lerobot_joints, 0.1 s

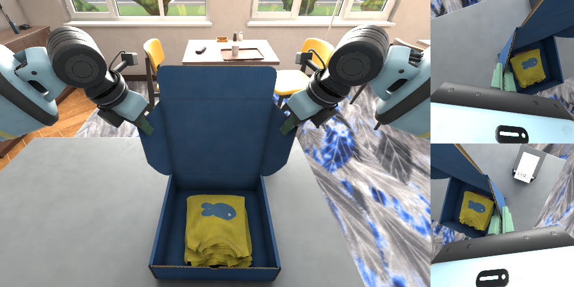R joints 103 42 -70 101 80 -86 24, 558 -173 308, 33 22 -92, 55 -83 0, 4. L joints 104 41 -71 101 79 -84 26, 559 164 306, 34 -23 -91, -54 -84 1, 2. Torso joints 465. Base. Head 0 41. Camera 160 0 611, 75 0 -66, 0 -100 0
{"right_j1.pos": 103.4, "right_j2.pos": 41.9, "right_j3.pos": -69.5, "right_j4.pos": 101.0, "right_j5.pos": 79.5, "right_j6.pos": -85.5, "right_j7.pos": 23.8, "right_grip.pos": 4, "left_j1.pos": 104.1, "left_j2.pos": 41.1, "left_j3.pos": -71.0, "left_j4.pos": 101.1, "left_j5.pos": 79.2, "left_j6.pos": -84.4, "left_j7.pos": 25.5, "left_grip.pos": 2, "t1.pos": 465.0, "forward.pos": 0.0, "left.pos": 0.0, "turn_left.pos": 0.0, "pan.pos": -0.1, "tilt.pos": 41.4}

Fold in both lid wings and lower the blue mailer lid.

{"right_j1.pos": 103.6, "right_j2.pos": 41.2, "right_j3.pos": -70.0, "right_j4.pos": 102.8, "right_j5.pos": 76.8, "right_j6.pos": -86.4, "right_j7.pos": 31.3, "right_grip.pos": 6, "left_j1.pos": 104.4, "left_j2.pos": 40.2, "left_j3.pos": -71.5, "left_j4.pos": 102.3, "left_j5.pos": 77.0, "left_j6.pos": -85.6, "left_j7.pos": 32.7, "left_grip.pos": 0, "t1.pos": 465.0, "forward.pos": -0.2, "left.pos": 0.0, "turn_left.pos": 0.0, "pan.pos": -0.1, "tilt.pos": 41.5}
